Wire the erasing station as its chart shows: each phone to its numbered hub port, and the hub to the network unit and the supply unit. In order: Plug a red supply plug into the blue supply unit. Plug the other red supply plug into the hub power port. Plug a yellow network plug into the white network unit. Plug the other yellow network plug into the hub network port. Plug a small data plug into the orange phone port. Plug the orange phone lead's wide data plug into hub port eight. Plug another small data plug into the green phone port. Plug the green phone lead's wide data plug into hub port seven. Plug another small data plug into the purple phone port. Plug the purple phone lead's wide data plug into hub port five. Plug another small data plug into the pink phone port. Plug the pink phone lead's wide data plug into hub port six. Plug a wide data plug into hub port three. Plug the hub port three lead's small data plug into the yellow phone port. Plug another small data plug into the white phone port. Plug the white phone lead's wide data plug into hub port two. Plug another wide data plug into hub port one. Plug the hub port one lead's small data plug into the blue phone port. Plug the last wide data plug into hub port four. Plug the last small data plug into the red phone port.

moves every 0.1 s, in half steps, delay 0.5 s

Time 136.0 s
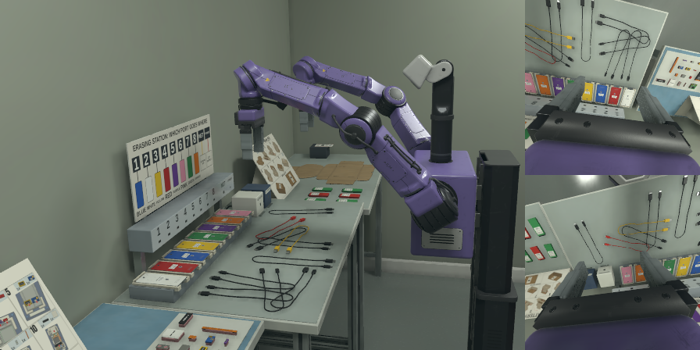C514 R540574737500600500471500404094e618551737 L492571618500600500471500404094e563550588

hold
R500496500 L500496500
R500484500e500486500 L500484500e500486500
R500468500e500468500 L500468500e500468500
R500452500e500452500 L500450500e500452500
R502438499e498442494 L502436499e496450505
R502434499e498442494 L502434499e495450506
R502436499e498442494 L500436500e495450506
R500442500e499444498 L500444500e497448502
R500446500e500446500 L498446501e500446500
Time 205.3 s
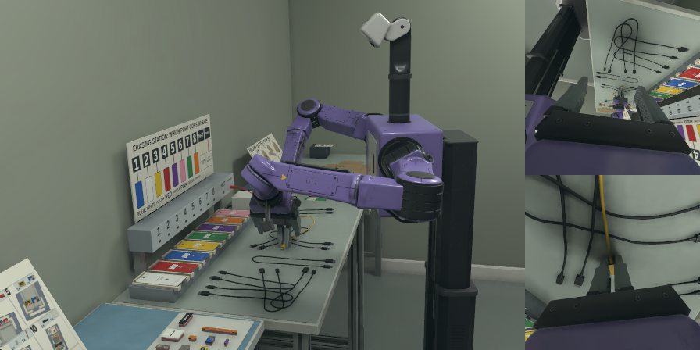C514 R513667679496599490593500463013e544560744 L507610566517582555405500530084e576573506

R494436502e522470516
R493420508500504500500e528462517
R480416530500520500500e540462530
R469420559500542500500
R455434589500564500500
R447448613500578500500
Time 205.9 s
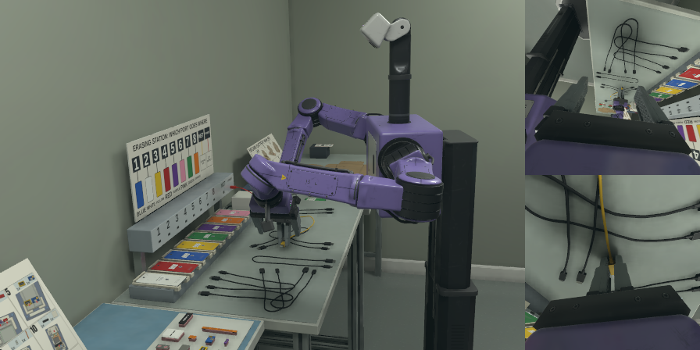C514 R512664680496599490593500463013e545559744 L507610566517582555405500530084e576574506

R443458623502588499500e555484539
R442460629502590499500
R442460629502592499500
R442460629500592500500
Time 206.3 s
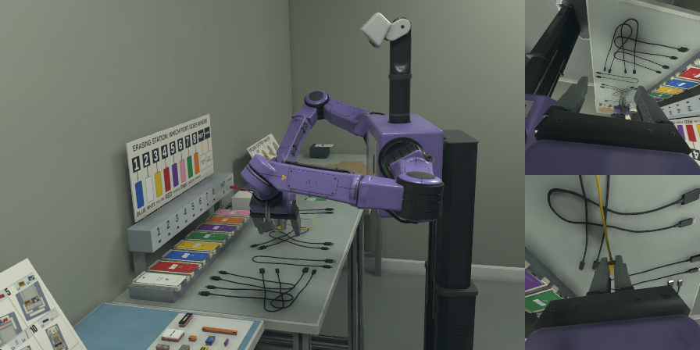C514 R510652683495599491589501454013e551553749 L507610565517582555405500530084e576573506

R442460629500592500500e526490511
R441462627500590500500e512492503
R439466624502586499500e499494496
R434470615503576500500e482494486
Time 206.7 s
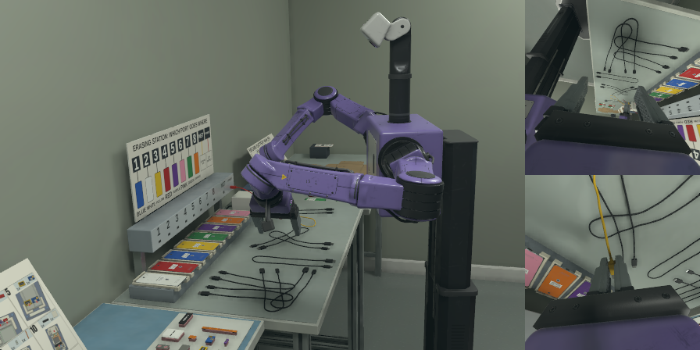C514 R500643705491599494553500415013e561550756 L507610566517582555405500530084e576573506

R429482592503558500500e466500478
R423492568501538502500e454510472
R424502545
R427508530
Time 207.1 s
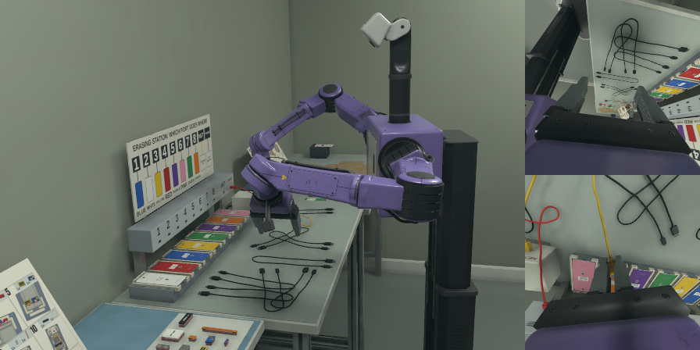C514 R490636726490599499504499400013e566548758 L507610566517582555405500530084e576573506

R439510519
R451510515
R463506511
R472502506
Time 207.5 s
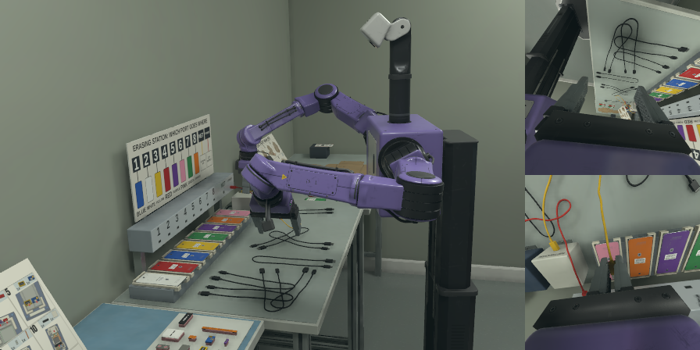C514 R479633741491600503472500404013e562548755 L507610566517582555405500530084e576573506

R479500506
R481500504
R478500507
R473500508
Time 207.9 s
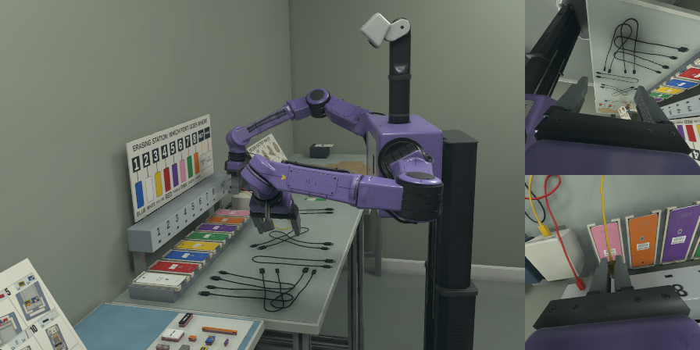C514 R469635745490599503470500405013e554552750 L507610566517582555405500530084e576574506

R472500509
R470500510 L500500500
R474500509
R478500507
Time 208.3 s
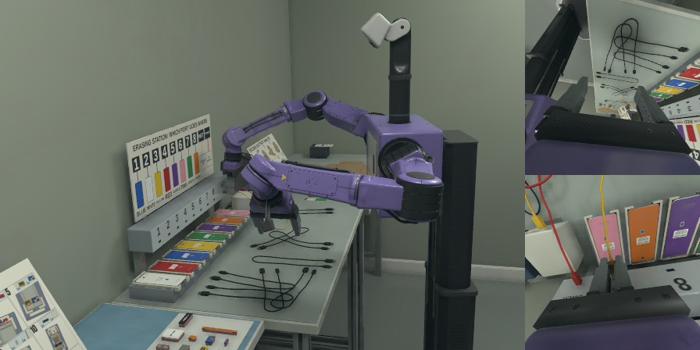C514 R465635746490599503470500404013e550554748 L507610566517582555405500530084e576574506

hold
hold
hold
hold
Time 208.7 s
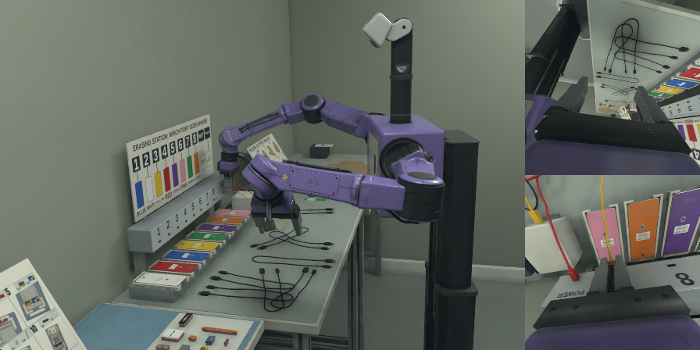C514 R462635747491600503471500404013e547556745 L508610565517582555405499530084e576574506

R492500503
R498500501502500503511
hold
R500500500501500502500
hold
R504496499
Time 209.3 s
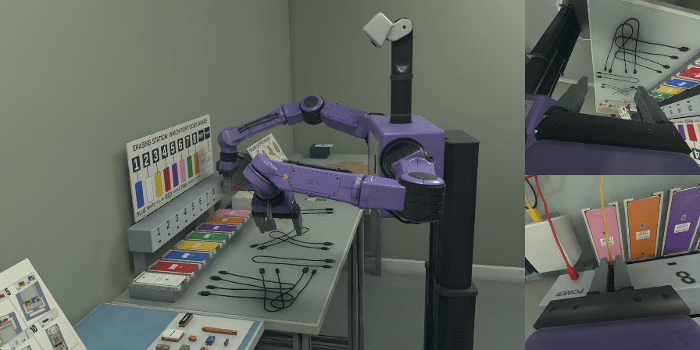C514 R462635747492600503471500404013e546557744 L508610565517582555405499530084e576574506

R503492500
R503486500500500500516
R510474497500498500500
R528462491500494500500e532476526
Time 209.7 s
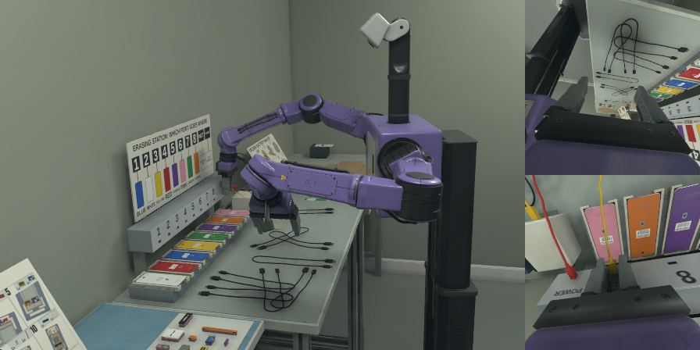C514 R461635747491600503471500404024e547556745 L507610566517582555405500530084e576574506

R566462475499482498500
R605472456499468496500
R622496425498458494500
R618516401500454493500e563480540
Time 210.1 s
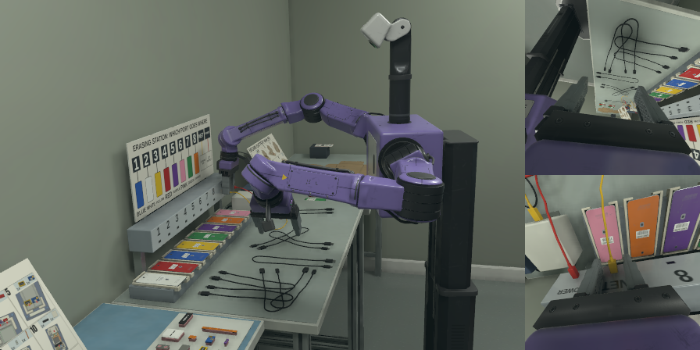C514 R462634747490599503471500404040e547555745 L507610566517582555405500530084e576574506

R604532379498454491500e536490521
R591540368498454491500e511494504
R575546360500452493500e485494486
R558550358501450492500e460494467
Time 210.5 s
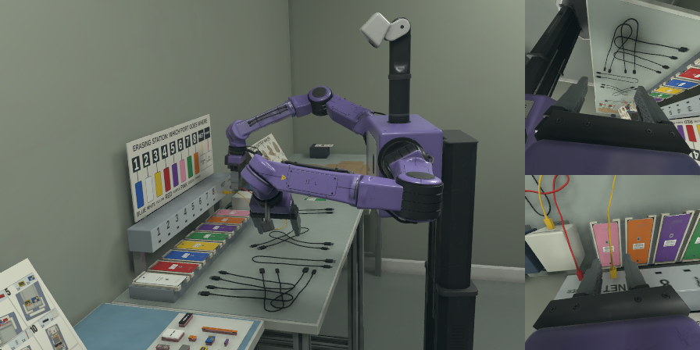C514 R473628743491600502481500402040e555550751 L507610566517582555405500530084e576573506

R527556357501450492500e429502443
R494560359501452492500e406518423
R467568367501456494500e400532410
R457572380499460496500e405548411
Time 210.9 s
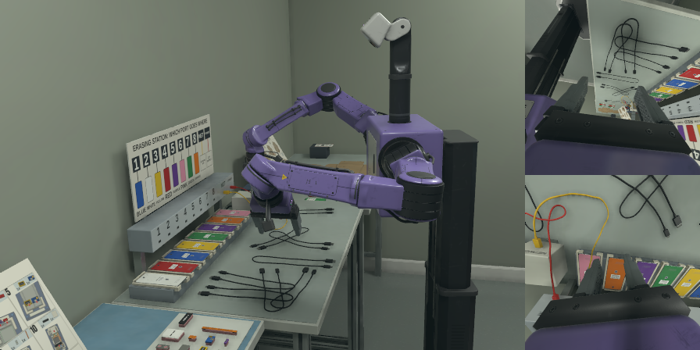C514 R490633723494600500507500400040e564547756 L507610566517582555405500530084e576573506

R466570415499472496500
R482560453499484498500
R495540484
hold
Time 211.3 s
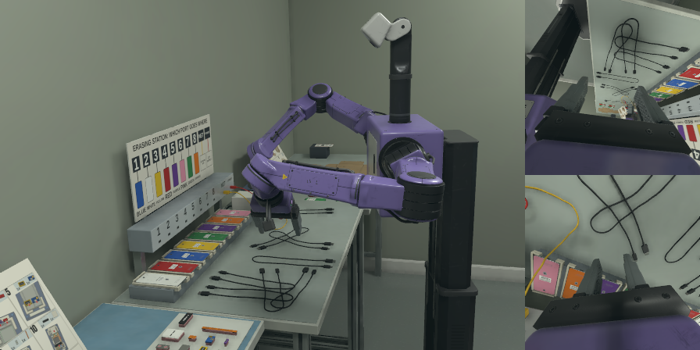C514 R493642700498600501535501406040e554547748 L508610566517582555405500530084e576574506

hold
R500502500
hold
hold
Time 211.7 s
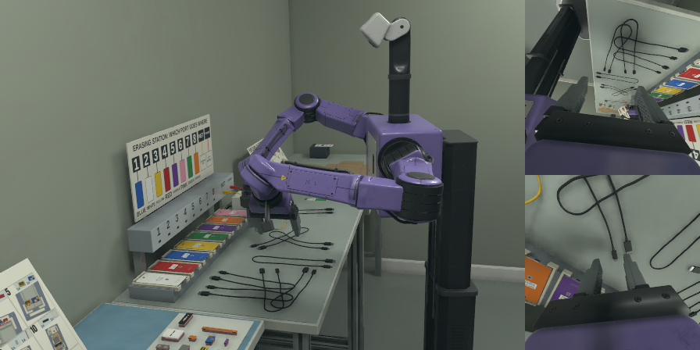C514 R488653687501600501549500413040e541554736 L507610565517582555405500530084e576573506

R500522500500500500481
R500544500
R499562498500498500500
R499562498e486538491
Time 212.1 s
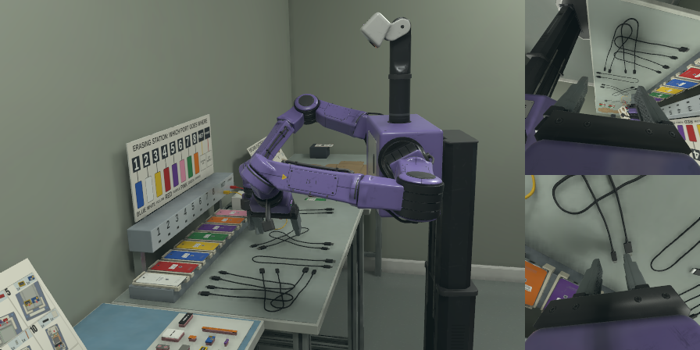C514 R488654687500600500549500413040e540555735 L507610566517582555405500530084e576573506

R500552497
R500538500
R500520500
hold
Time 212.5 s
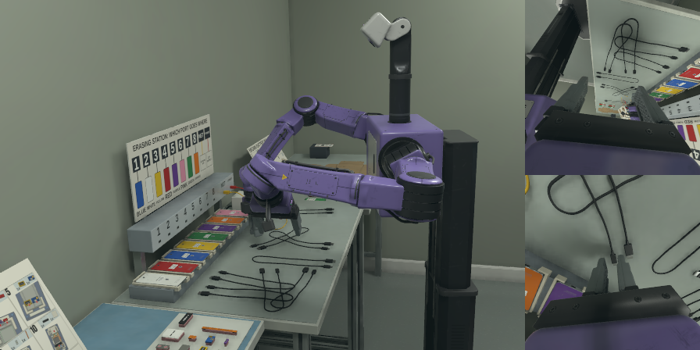C514 R488659687500600500549500413021e540556735 L508610566517582555405500530084e576573506

R500502500
hold
R500500500500500500479
hold
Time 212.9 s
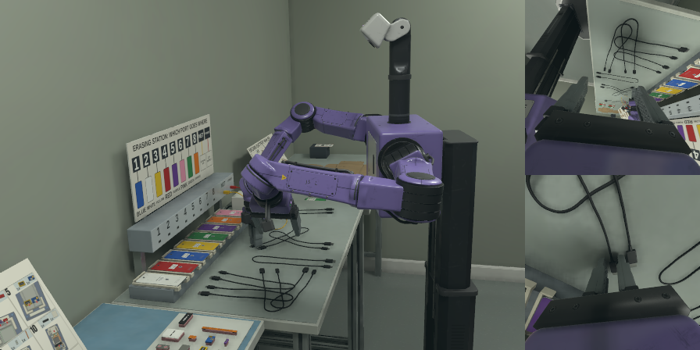C514 R488667687500600500550500413021e537562733 L507610566517582555405500530084e576574506

hold
hold
hold
hold
R503486500
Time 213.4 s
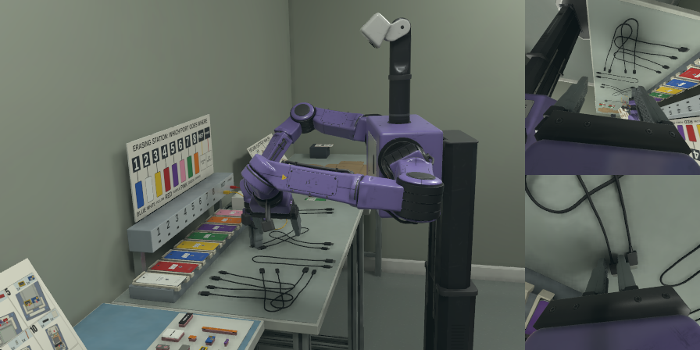C514 R488668687500600500550500413012e537562733 L507610566517582555405500530084e576574506

R504470499
R507446500498500501500
R513426500498502501500e525454523
R520400507495504506500e544440542
R528380514494508512500e563430557
R537366522490510517500e586424570
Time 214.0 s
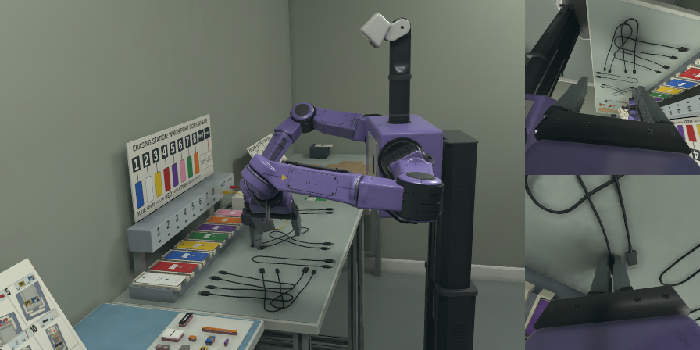C514 R488667687500600500550500413011e537562733 L507610566517582555405500530084e576574506

R542358526490510520500e600432575
R543354527488510521500e611444577
R543352527488510521500e617458572
R541352527488512521500e618470566
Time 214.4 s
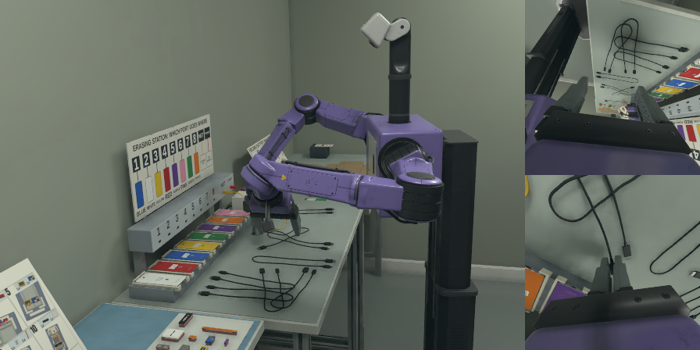C514 R490654687497600499549500413011e541555736 L507610565517582555405500530084e576574506

R539352525490512523500e616484557
R537352525490512523500e610496550
R535350523491512522500e598514546
R533348520491512522500e578538546
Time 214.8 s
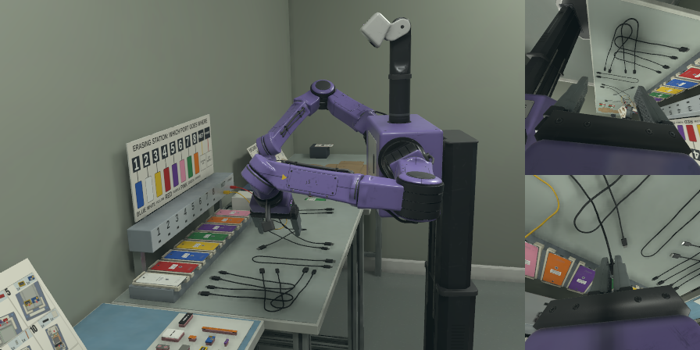C514 R497630691485599493543500410011e556543748 L508610566517582555405500530084e576573506

R530346520493512523500e556548541
R527348519491512524500e541546531
R521352514493512523500e524528519
R504372499494510519500
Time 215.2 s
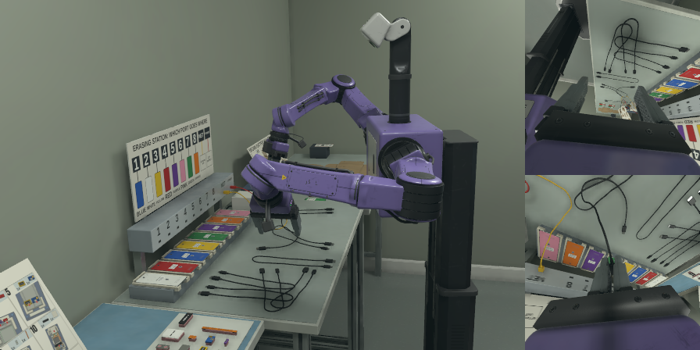C514 R503606695471595488537500407011e576540759 L507610566517582555405500530084e576574506

R483394480496508515500e480472483
R463416465498506511500
R455430457497504510500
R453438455496504508500
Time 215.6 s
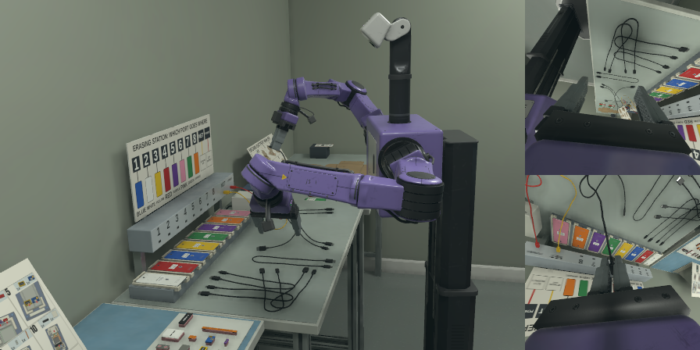C514 R508581699458589486531500405011e587546766 L507610566517582555405500530084e576574506

R456440455496504508500
R457440457498504507500
R456438455499502508500
R453438455499502508500
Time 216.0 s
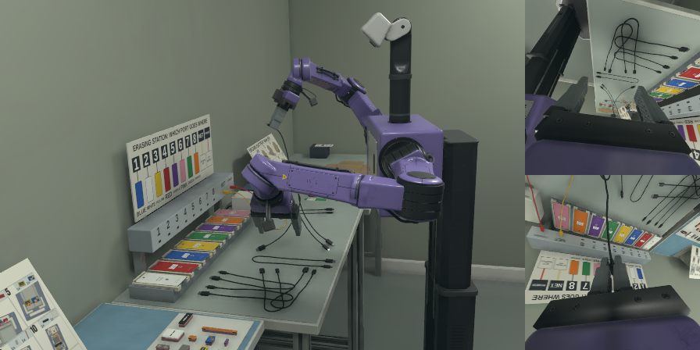C514 R506563696450585486527500404011e586544764 L508610566517582555405500530084e576574506

R453438455499502508500
R458428461499502508500e471464452
R467416467498502507500e475466451
R480398480498502507500e484466452
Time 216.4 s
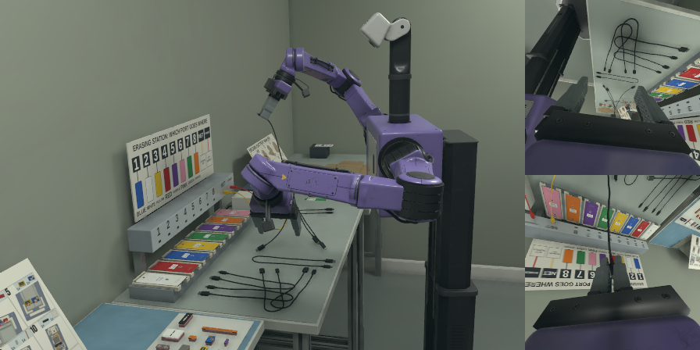C514 R498553688446583486524500403011e580535757 L508610566517582555405500530084e576574506

R490388490e493462450
R498382497498502504500e497462450
R502386499500502503500e499464448
R502402499500502503500
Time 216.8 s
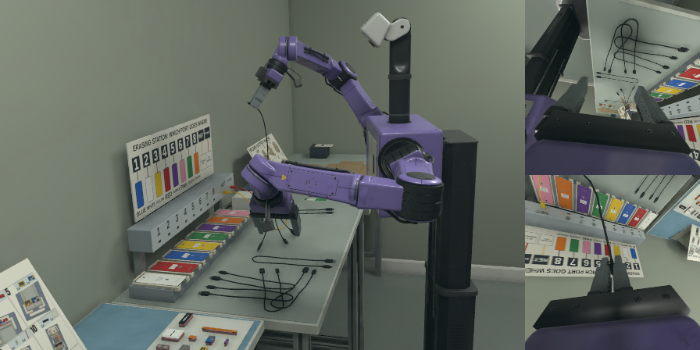C514 R491542681443581487523500403011e575527749 L507610565517582555405500530084e576574506

R500422500
R498452501
R498476501
hold
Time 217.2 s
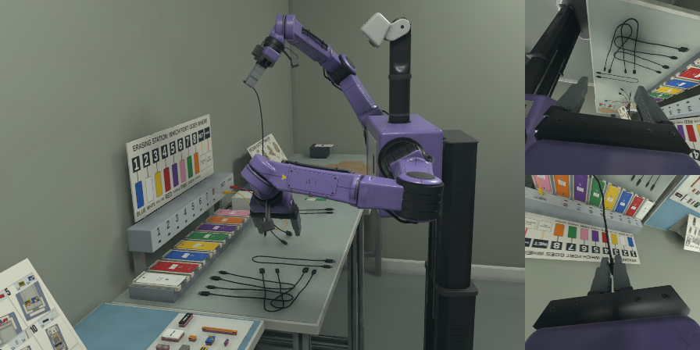C514 R489524679441580486522500403011e573521741 L507610566517582555405500530084e576574506

hold
hold
hold
hold
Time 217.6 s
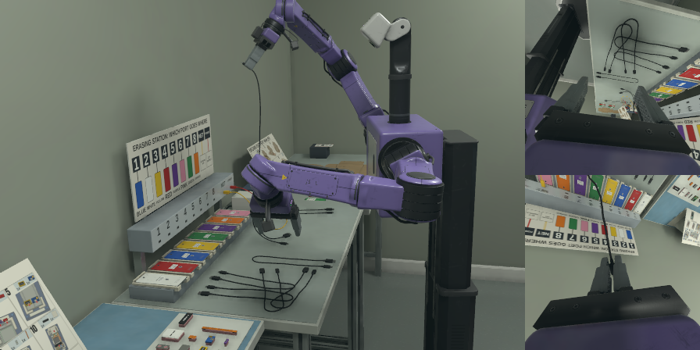C514 R489512679440579486522500402011e573517733 L507610565517582555405500530084e576574506

hold
hold
hold
hold
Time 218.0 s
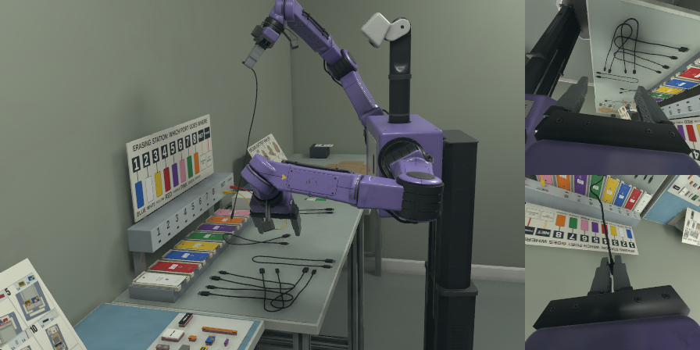C514 R489511679440579487522500402011e573516733 L507610566517582555405500530084e576574506

hold
hold
hold
hold
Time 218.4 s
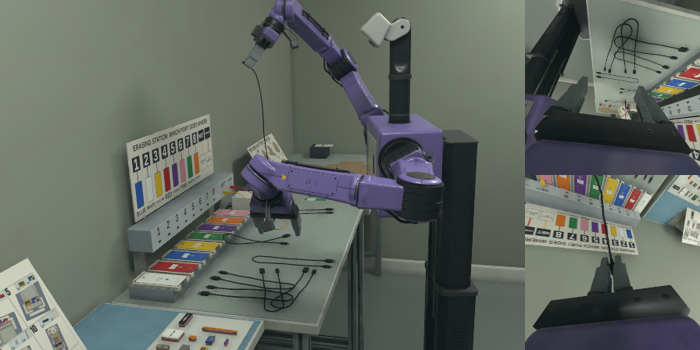C514 R489511679440579487522500402011e573516733 L507610566517582555405500530084e576574506

hold
hold
hold
hold
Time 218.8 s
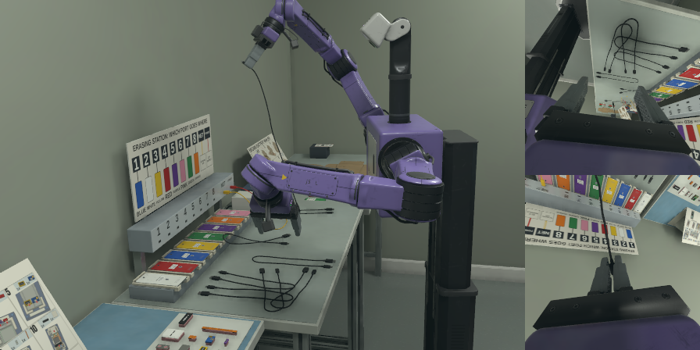C514 R489511679440579487522500402011e573516733 L507610566517582555405500530084e576574506

hold
hold
hold
hold
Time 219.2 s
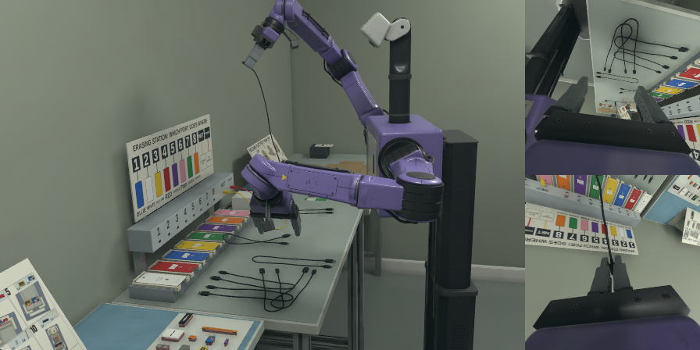C514 R489511679440579487522500402011e573516733 L507610566517582555405500530084e576574506

hold
hold
hold
hold
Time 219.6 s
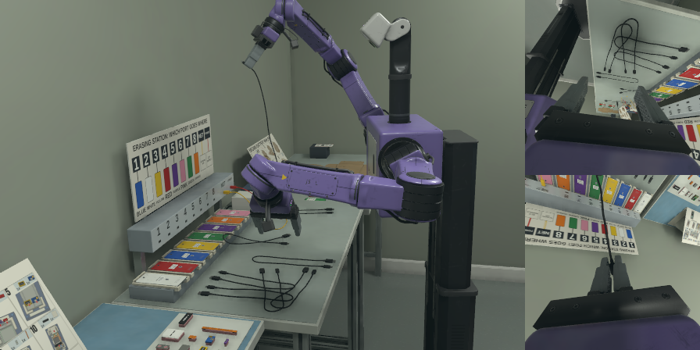C514 R489511679440579487522500402011e573516733 L507610566517582555405500530084e576574506

hold
hold
hold
hold
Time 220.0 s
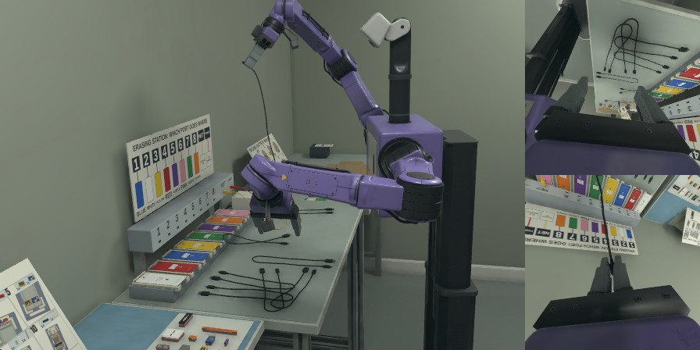C514 R489511679440579487522500402011e573516733 L507610566517582555405500530084e576574506

hold
hold
hold
hold
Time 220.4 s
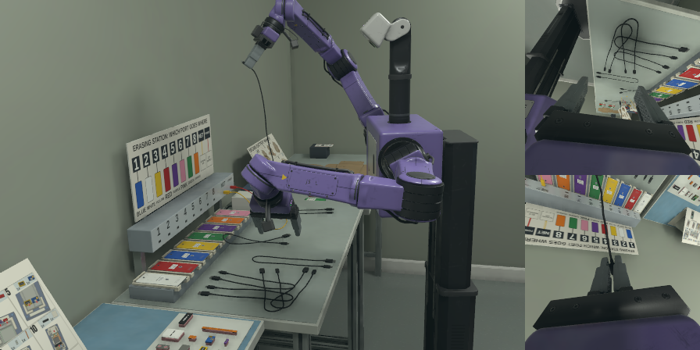C514 R489511679440579487522500402011e573516733 L507610566517582555405500530084e576574506

hold
hold
hold
hold
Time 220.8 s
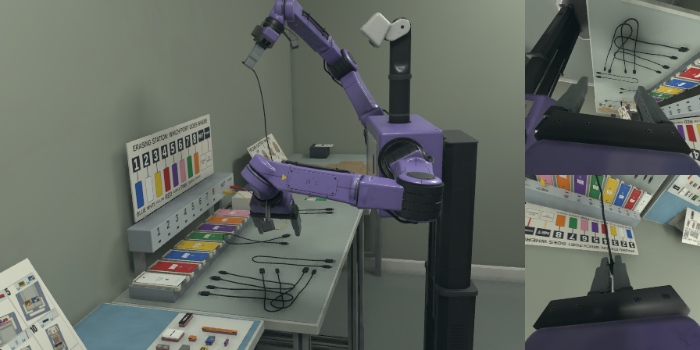C514 R489511679440579487522500402011e573516733 L507610566517582555405500530084e576574506

hold
hold
hold
hold
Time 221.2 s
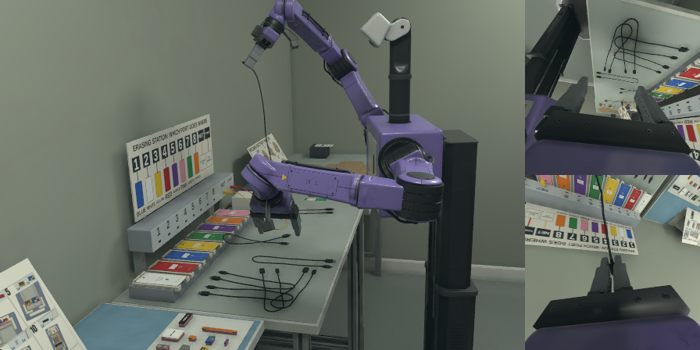C514 R489511679440579487522500402011e573516733 L507610566517582555405500530084e576574506

hold
hold
hold
hold
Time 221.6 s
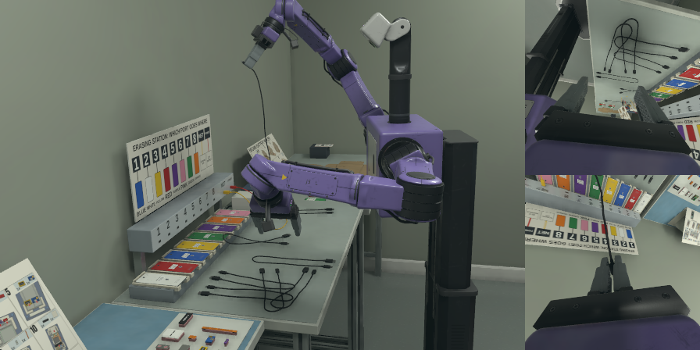C514 R489511679440579487522500402011e573516733 L507610566517582555405500530084e576574506

hold
hold
hold
hold
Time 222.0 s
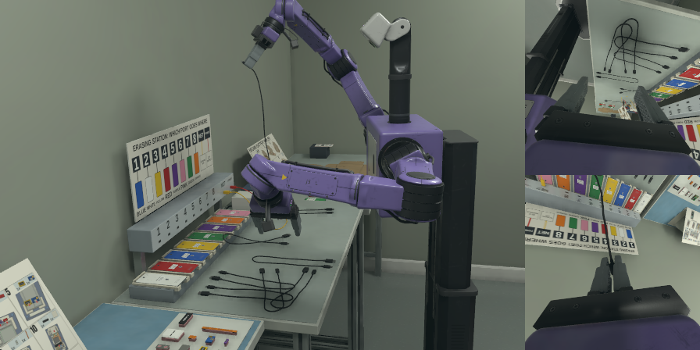C514 R489511679440579487522500402011e573516733 L507610566517582555405500530084e576574506

hold
hold
hold
R513506523500498500500
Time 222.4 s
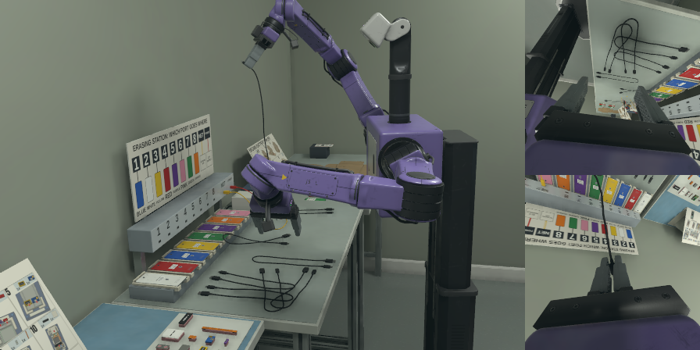C514 R489511679440579487522500402011e573516733 L507610566517582555405500530084e576574506

R527514549500496500500
R544522582500494500500e538536579
R557528605500492500500e546550593
R565532619500492500500e545566599
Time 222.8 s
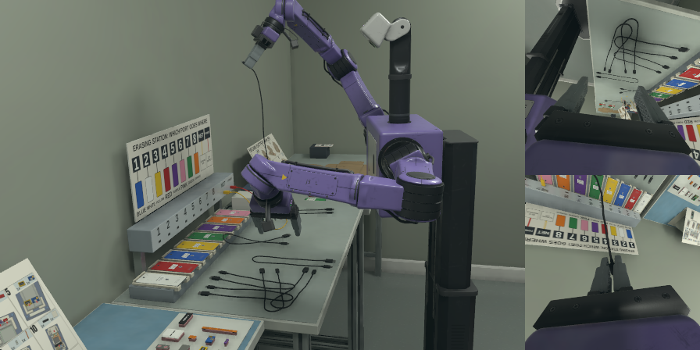C514 R489511679440579487522500402011e573516733 L507610566517582555405500530084e576574506

R567534622499492498500e542576596
R566534621500492497500e545580586
R565534619500490497500e542584576
R566534621502490499500e542586566
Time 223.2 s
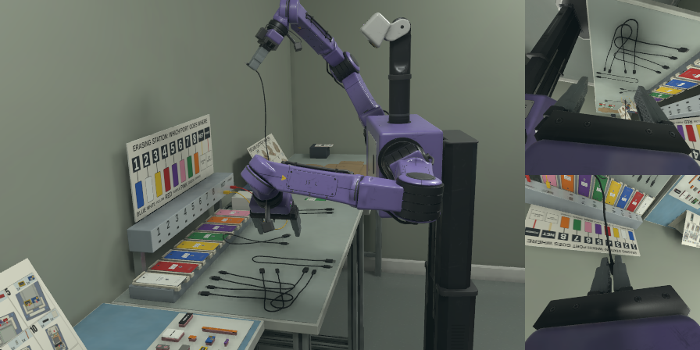C514 R493514687440579485524500403011e576519739 L507610565517582555405500530084e576574506

R566536623502490499500e545586559
R567536625500492497500e543584550
R566534623500492497500e543578540
R566534623500492497500e540578533
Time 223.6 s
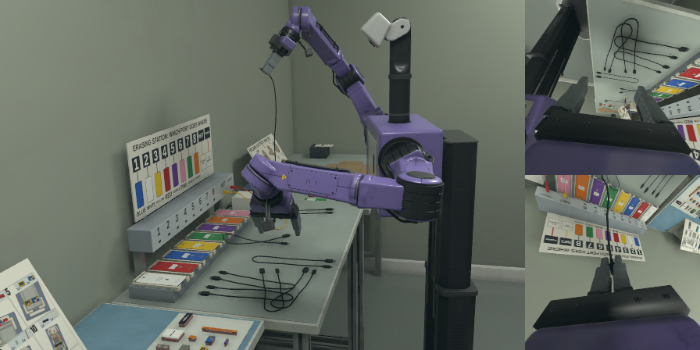C514 R504519707440578482529499404011e583531756 L507610566517582555405500530084e576573506

R564536617502492499500
R551538594502494499500
R537542565502496499500
R518538534
